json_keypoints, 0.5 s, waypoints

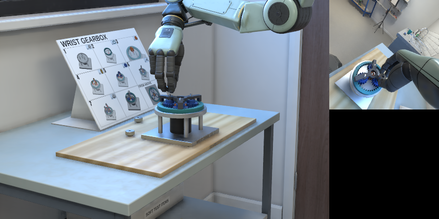R 510 125 154, 0 3 -100, -31 95 2, 16, tips 20 39 148, 31 74 150, 7 74 150, -14 52 67. Camera -422 1288 451, 62 -75 -24, -78 -63 -2
{"arm": {"points": [509.8, 122.2, 274.1, 515.2, 108.0, 153.7, 503.9, 142.5, 154.6], "thumb": [19.9, 38.5, 148.4], "index": [30.6, 74.5, 149.9], "middle": [7.4, 73.5, 149.5], "ring": [-13.5, 52.2, 67.4]}}

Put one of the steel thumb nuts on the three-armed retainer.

{"arm": {"points": [511.4, 124.6, 270.9, 513.9, 115.9, 150.7, 507.1, 136.7, 151.0], "thumb": [20.8, 53.0, 144.6], "index": [29.5, 67.0, 147.8], "middle": [7.2, 66.4, 146.8]}}
